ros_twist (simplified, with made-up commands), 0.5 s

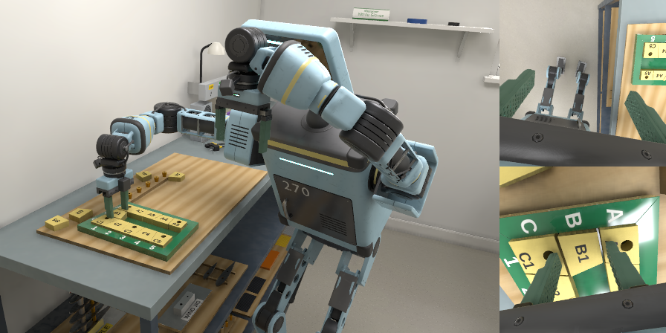R 447 -488 893, -1 0 -100, -98 -20 1, 55. L 431 -35 1225, 1 0 -100, 0 -100 0, 110. Base. Camera 1132 492 1513, -76 -54 -37, -60 80 6

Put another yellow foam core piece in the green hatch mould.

right_twist: {linear: {x: 0.002, y: -0.002, z: 0.026}, angular: {x: 0.00, y: 0.00, z: -0.04}}
right_gripper: {position: 0.055}
left_twist: {linear: {x: 0.000, y: 0.000, z: 0.000}, angular: {x: 0.00, y: 0.00, z: 0.00}}
left_gripper: {position: 0.110}
cmd_vel: {linear: {x: 0.000, y: 0.000}, angular: {z: 0.000}}
